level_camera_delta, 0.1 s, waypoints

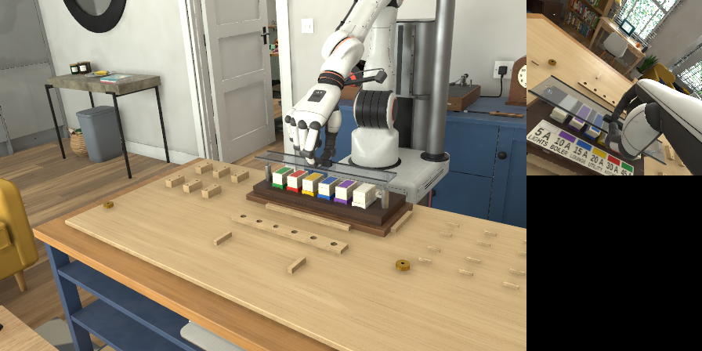R 107 397 1026, -4 100 -4, -64 -6 -77, 0, tips 24 50 154, 27 77 157, 9 64 89, -14 61 79, -31 59 72. Base. Camera 1358, -3 37 93, 100 7 0

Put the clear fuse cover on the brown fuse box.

R502502498500503501500t503514494i502486492m500500500r500500500l501499501 B500500500
